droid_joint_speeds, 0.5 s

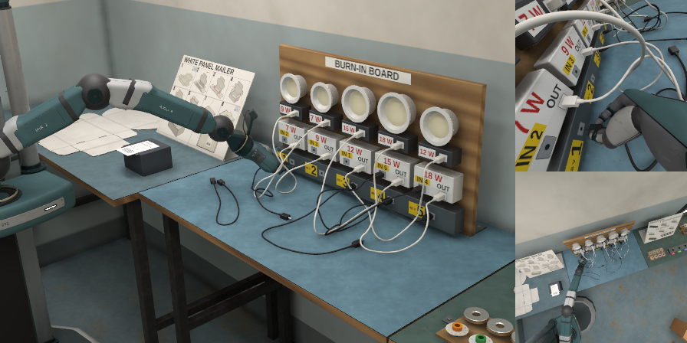R joints -57 56 64 13 99, 476 699 47, -15 86 -48, 86 -13 -50, 2, tips 15 35 125, 17 60 126, 6 45 63. Torso joints 473. Base. Camera 1783 -688 802, -66 65 -38, 71 70 -5

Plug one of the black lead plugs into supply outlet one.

[0.00, 0.06, -0.16, 0.17, -0.04, 1.00, 0.000, 0.000, 0.000, 0.000, 0.000, 0.000, 0.000, 0.000, 0.000, 0.000, 0.000, 0.000, 0.000]
